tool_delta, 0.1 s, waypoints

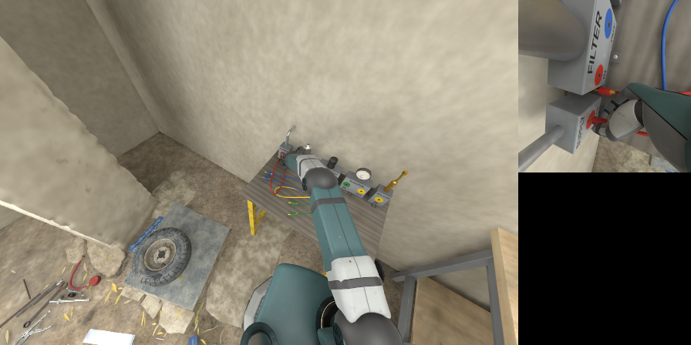R 147 802 751, -29 29 91, 31 93 -20, 5, tips 15 34 124, 15 63 126, 6 45 62. Base. Camera 856, 0 79 61, 100 0 0

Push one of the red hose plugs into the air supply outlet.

R482504490500500500506t500494500i500503500m500499507 B500501500
